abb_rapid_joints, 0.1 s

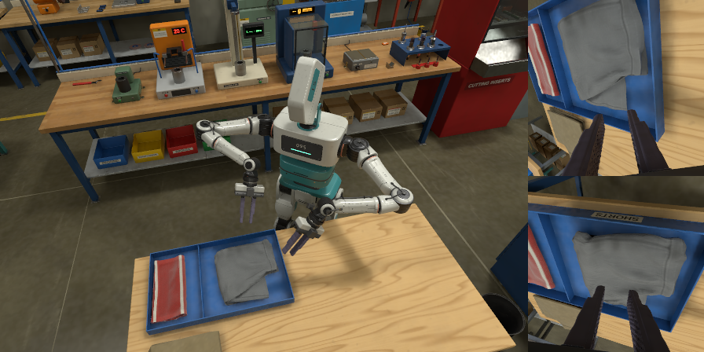R joints 106 44 -106 127 -120 69 57, 491 -122 201, 57 12 -81, -50 84 -23, 32. L joints 83 52 -85 114 65 -55 -69, 549 119 187, 53 -38 -76, -48 60 -64, 33. Torso joints 401. Base. Camera 1241 411 1386, -62 -35 -70, -45 89 -4
T_ROB_R: MoveAbsJ [105.9,43.9,-106.2,127.4,-119.8,69.1,56.7], vmax, fine, tool0;
T_ROB_R: g_MoveTo 32.2;
T_ROB_L: MoveAbsJ [82.5,52.0,-85.2,114.3,64.8,-55.0,-69.0], vmax, fine, tool0;
T_ROB_L: g_MoveTo 32.9;
Set_torso [400.7];
Set_base [0.0,0.0,0.0];

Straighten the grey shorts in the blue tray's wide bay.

T_ROB_R: MoveAbsJ [106.7,50.3,-104.7,122.9,-113.8,62.8,44.8], vmax, fine, tool0;
T_ROB_L: MoveAbsJ [84.1,52.3,-84.4,113.8,67.6,-56.7,-70.8], vmax, fine, tool0;
